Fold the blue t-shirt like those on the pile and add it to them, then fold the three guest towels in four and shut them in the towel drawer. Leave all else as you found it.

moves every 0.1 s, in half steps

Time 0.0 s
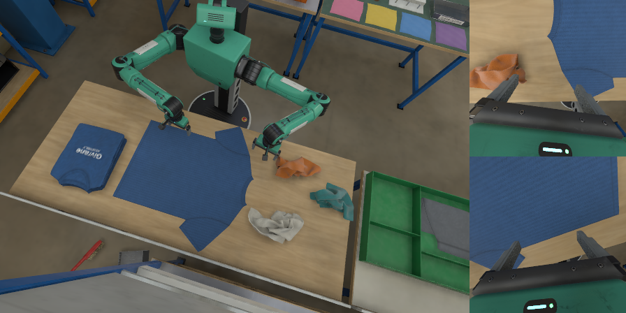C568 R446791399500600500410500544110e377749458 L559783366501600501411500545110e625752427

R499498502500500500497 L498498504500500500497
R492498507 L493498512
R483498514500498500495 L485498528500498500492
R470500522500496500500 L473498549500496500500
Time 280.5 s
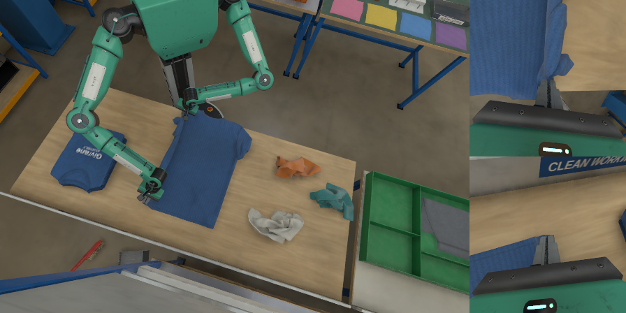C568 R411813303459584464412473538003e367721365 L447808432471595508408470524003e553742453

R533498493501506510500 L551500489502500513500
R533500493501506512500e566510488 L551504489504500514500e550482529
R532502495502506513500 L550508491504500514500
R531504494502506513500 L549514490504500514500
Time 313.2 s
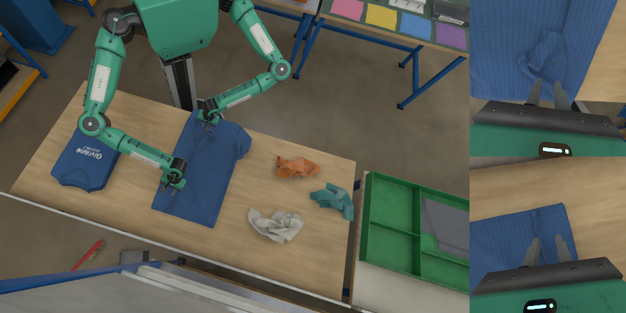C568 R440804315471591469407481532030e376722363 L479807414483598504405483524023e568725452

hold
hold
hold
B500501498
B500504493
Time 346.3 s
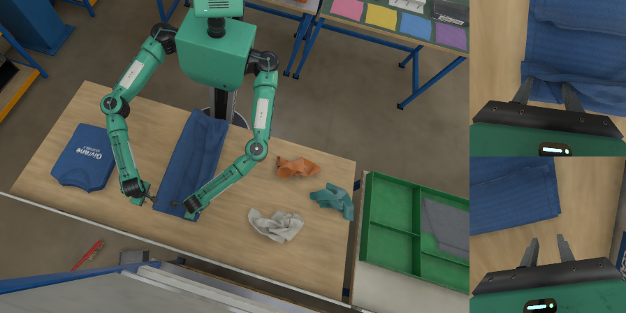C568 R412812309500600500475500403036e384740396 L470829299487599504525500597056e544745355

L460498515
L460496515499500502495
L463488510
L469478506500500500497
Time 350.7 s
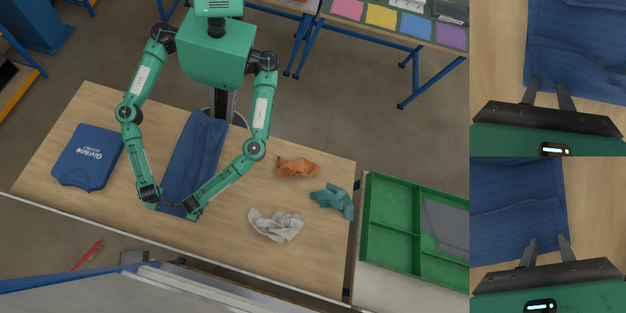C568 R425828307500600500475500403039e397747392 L475830296500600500525500597036e542744355

R501502503 L501502503
R501506503500500500503 L501506503
R501506503 L501506503
R500506504 L501506503
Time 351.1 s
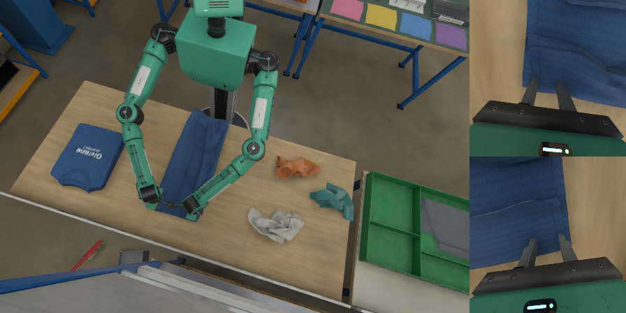C568 R425830306500600500475500403042e398748392 L475831296500600500525500597036e541745355

R500506504500500500497 L501506503
R500506504 L501506503
L501506503
R499508502 L501508503
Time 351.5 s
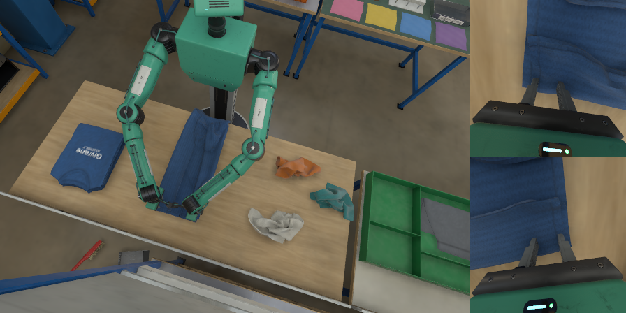C568 R425830307500600500475500403039e398748392 L475832296500600500525500597036e541745355

hold
hold
R501508503500500500503
hold
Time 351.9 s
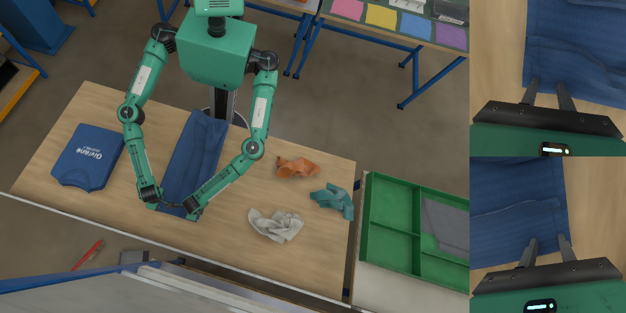C568 R425830306500600500475500403040e399748392 L475832296500600500525500597036e541745356

R498508504500500500497
hold
hold
hold
R500506504502500501496 L503508504500500500495
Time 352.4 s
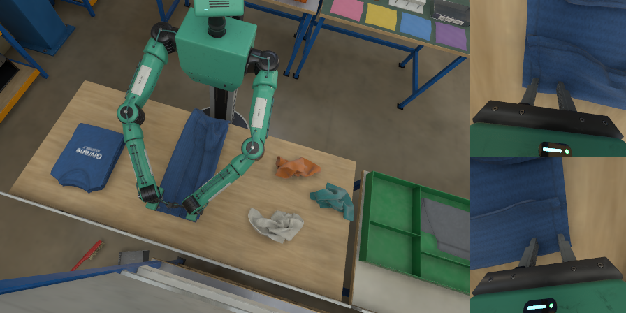C568 R425830306500600500475500403039e399749392 L475832296500600500525500597036e540745356

R501508507 L502506505
R501508510500500500493 L502508508500500500494
R502506513 L503508511
R501508512500500500494 L503506511500500500495
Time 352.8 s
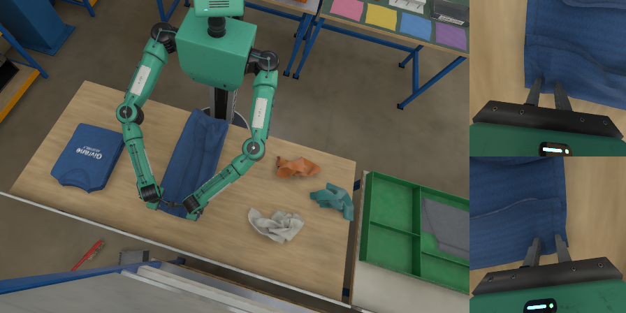C568 R426830307500600499475499403028e397748392 L475832297500600500525500597025e542745355

R501508512 L504506509
R502508513502500501493 L504508509500500500494
R501508514 L503508511
R501508512503500499494 L503508511500500500495
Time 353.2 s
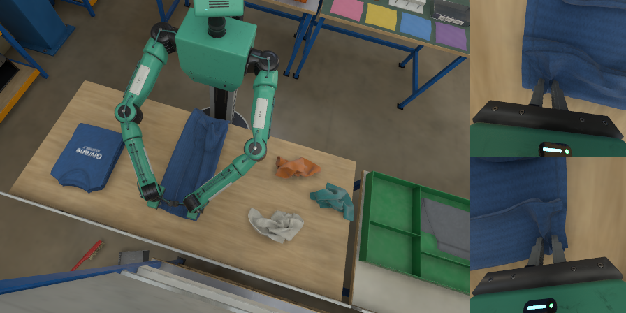C568 R426830309500600499475499403016e396749393 L476832298500600500525500597015e543745355

R501508512 L503508511
R501508512500500500495 L503508511500500500495
R501508512500500500495 L505508512503500499495
R501508512
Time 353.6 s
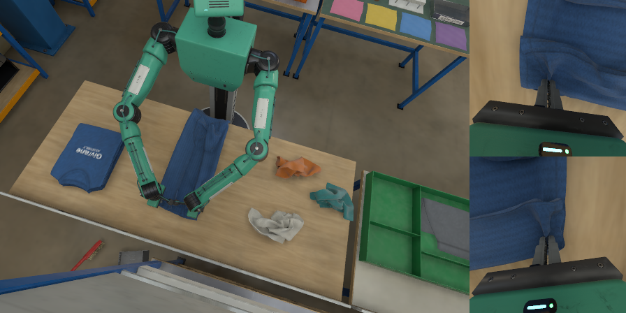C568 R426830310500600499475499403005e394749393 L476832299500600500525500597003e545745355

L502508508
hold
hold
hold
hold
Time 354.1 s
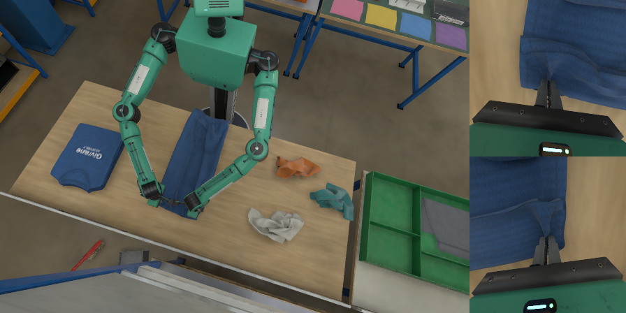C568 R427830310500600499475499403005e393749394 L476832300500600500525500597003e545745355

R501498507499500502500 L502496508498500499500
R501484510 L503482511497500501500
R501466512495500502500 L503464511495500502500
R501450514493500501500 L505446512492500502500
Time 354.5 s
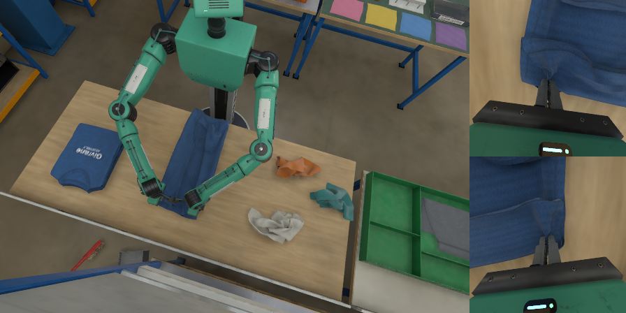C568 R427825312499600496475496403004e390747395 L477827301499600497525504597003e549743354

R502442517492500502500 L505438516492500502500
R504440518492500502500 L506436519492500502500
R503438520490500501500 L505438521490500501500e532462495
R505438521490500501500e467466511 L506440522490500501500e530462496
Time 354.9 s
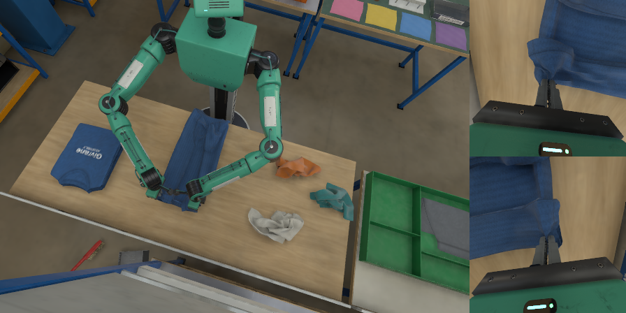C568 R427812316497599489475489404004e380741398 L478813305498599489525511596003e558735353

R506440523489500503500 L506440523489500503500e529470497
R506440526491500504500 L506440526491500504500e532470499
R508442532492500502500 L508442532489500503500
R507446533490500501500 L509446534490500501500
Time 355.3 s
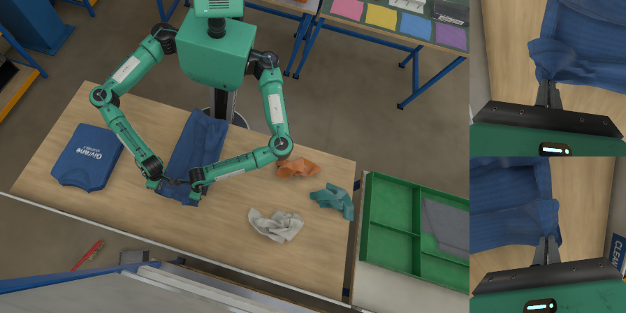C568 R429801321495598483475482405004e373734401 L479802310495598482524519595003e567727353

R508446536489500503500 L508448536490500501500
R510450540489500503500 L509450539489500503500
R511454542489500503500 L510454544489500503500
R512458545490500501500 L514456546490500501500
